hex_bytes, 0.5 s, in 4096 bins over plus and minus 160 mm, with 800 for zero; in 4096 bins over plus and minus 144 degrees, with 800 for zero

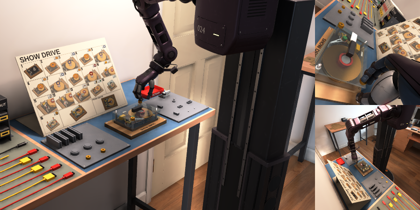R -16 674 1546, -2 100 0, -89 -1 -46, 20, tips 12 22 105, 19 53 104, 5 57 104, -8 34 56, -18 33 50. Base. Camera 754, 2 41 91, 100 -6 0

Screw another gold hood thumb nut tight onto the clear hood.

8828218007FF8009B4AB780080080080A84480C7FF80480D800800800800800800800800800
